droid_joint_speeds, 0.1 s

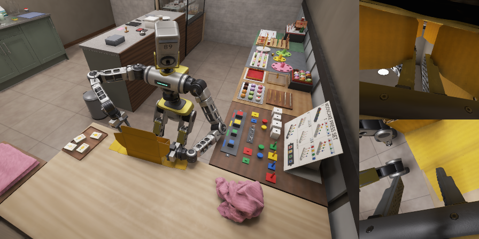R joints 88 53 -98 114 100 -69 -25, 374 -141 907, -11 31 -95, 99 -9 -14, 50. L joints 10 40 -17 97 121 -70 97, 404 134 908, 7 -99 -15, 100 7 1, 12. Torso joints 402. Base. Camera 943 540 1780, -65 -32 -69, -45 89 0

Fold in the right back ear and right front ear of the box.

[0.01, -0.74, -0.01, -0.09, -0.40, -0.12, 0.01, 0.54, -0.01, 0.00, 0.00, 0.00, 0.00, 0.00, -0.01, 0.89, 0.005, 0.000, 0.000, 0.00]
